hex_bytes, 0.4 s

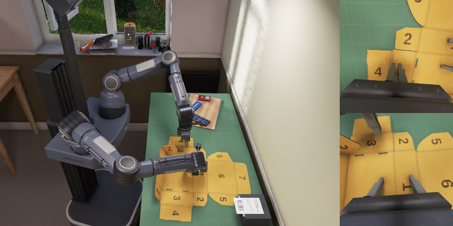R 148 1060 874, 4 86 50, 100 0 -8, 70. L 116 1044 1035, 9 99 -4, -8 -3 -100, 6. Base. Camera 1078, 1 62 78, 100 -2 0

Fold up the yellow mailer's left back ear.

8008008008008008005D1B156D790F97F6DC824ED3800800800
